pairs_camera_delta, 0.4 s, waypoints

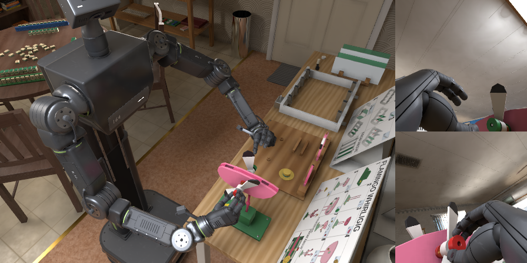R 115 191 887, 55 -60 58, 65 -13 -75, 17, tips 12 24 104, 20 52 105, 5 54 106, -8 34 50, -18 33 45. L 214 57 1017, -33 67 -67, -39 54 74, 36, tips 13 -15 105, 20 -64 106, 5 -64 106, -8 -34 55, -18 -33 50. Base. Camera 981, -4 -71 -70

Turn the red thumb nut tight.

R: position x=+0 y=-1 z=+1 rotation rx=+25.9 ry=-27.8 rz=+26.7 grip=-16 thumb thumb_x=+2 thumb_y=+16 thumb_z=-5 index index_x=-1 index_y=-7 index_z=-2 middle middle_x=-1 middle_y=-9 middle_z=-4 ring ring_x=-1 ring_y=+1 ring_z=-2 little little_x=+0 little_y=+1 little_z=-1 | L: position x=-1 y=+0 z=-1 rotation rx=+0.1 ry=+0.0 rz=-0.1 grip=-1 thumb thumb_x=+1 thumb_y=+0 thumb_z=+0 index index_x=+0 index_y=+0 index_z=+0 middle middle_x=+0 middle_y=+0 middle_z=+0 ring ring_x=+0 ring_y=+0 ring_z=+0 little little_x=+0 little_y=+0 little_z=-1 | base forward=+0 left=+0 turn_left=+0.0
